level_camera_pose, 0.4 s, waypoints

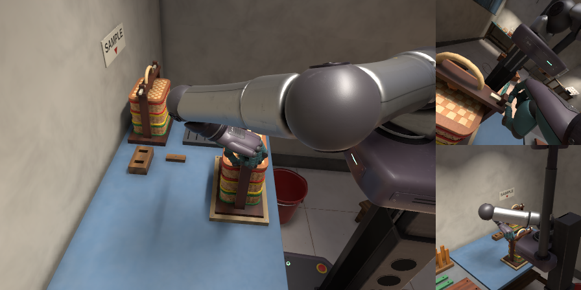R 110 496 526, 24 97 -3, 97 -24 -9, 0, tips 17 36 105, 19 58 108, 7 44 64, -9 41 57, -21 38 54. Base. Camera 717, 4 63 77, 100 -6 0
R527624382524597497597476491000t500500500i500500500m500500500r500500500l500500500 B500500500

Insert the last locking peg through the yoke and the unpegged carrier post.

R527624382524597497597476491004t501497501i500501499m500500501
